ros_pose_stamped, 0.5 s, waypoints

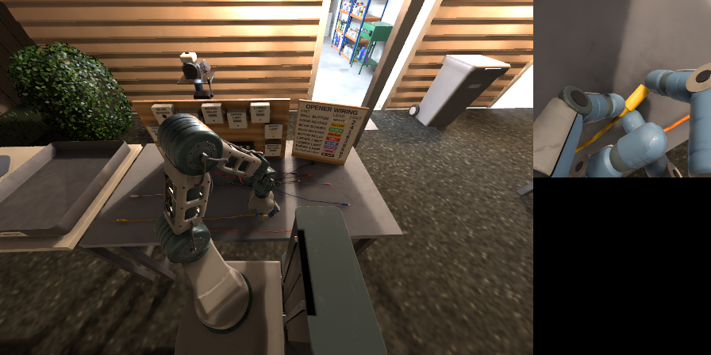R -33 -322 29, 6 1 -100, -2 100 1, 3, tips 0 -9 157, 43 0 157, 0 12 156, 24 0 99. Base. Head -90 48. Camera -60 84 727, 0 -67 -74, -100 0 0
pose: {position: {x: -0.0326, y: -0.3225, z: 0.0288}, orientation: {x: -0.010, y: 1.000, z: 0.003, w: 0.029}}
gripper: {position: 0.0028}
thumb: {thumb_x: 0.0000, thumb_y: -0.0093, thumb_z: 0.1567}
index: {index_x: 0.0428, index_y: 0.0000, index_z: 0.1573}
middle: {middle_x: 0.0000, middle_y: 0.0125, middle_z: 0.1565}
ring: {ring_x: 0.0238, ring_y: 0.0000, ring_z: 0.0986}
base: {forward: 0.0000, left: 0.0000, turn_left: 0.000}
head: {pan: -1.570, tilt: 0.838}

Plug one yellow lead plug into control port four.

pose: {position: {x: -0.0334, y: -0.3223, z: 0.0524}, orientation: {x: -0.010, y: 1.000, z: 0.003, w: 0.029}}
gripper: {position: 0.0000}
thumb: {thumb_x: 0.0000, thumb_y: -0.0050, thumb_z: 0.1544}
index: {index_x: 0.0434, index_y: 0.0000, index_z: 0.1571}
middle: {middle_x: 0.0000, middle_y: 0.0065, middle_z: 0.1535}
ring: {ring_x: 0.0234, ring_y: 0.0000, ring_z: 0.0987}
base: {forward: -0.0001, left: -0.0001, turn_left: 0.000}
head: {pan: -1.569, tilt: 0.838}
